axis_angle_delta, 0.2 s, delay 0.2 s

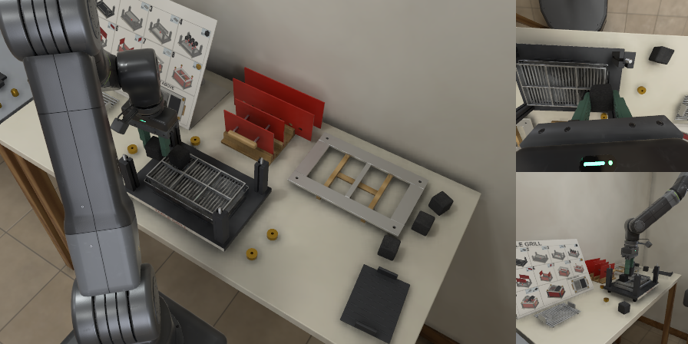R 416 249 135, 0 0 -100, -14 99 0, 37. Base. Camera -95 -343 984, 53 33 -78, 55 -84 2

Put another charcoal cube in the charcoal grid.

position: -1.4 -2.6 -3.2; rotation: -0.01 0.04 -1.00 7.3; gripper: 2.8
base: 0.0 0.0 0.0
